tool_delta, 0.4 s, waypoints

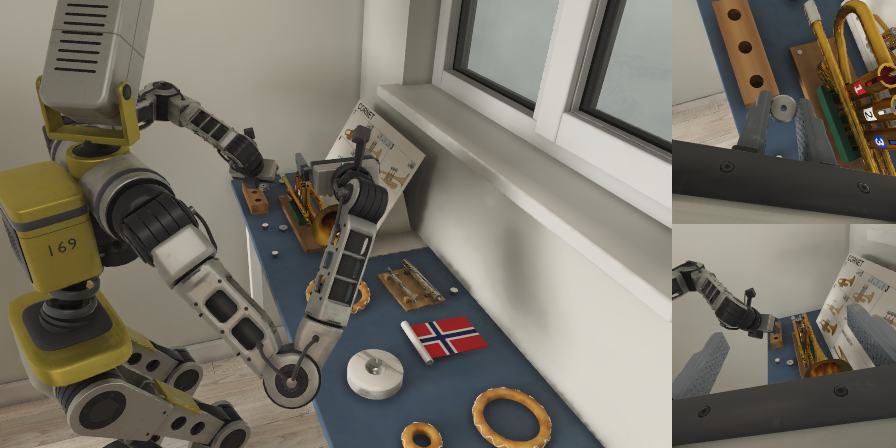R 0 415 933, -26 7 96, 97 -2 26, 110. L -180 653 1280, 12 74 66, 98 0 -18, 24. Base. Camera 763, 1 52 86, 100 -2 0

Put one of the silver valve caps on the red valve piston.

R500500500 L559560482511500488476 B500500500
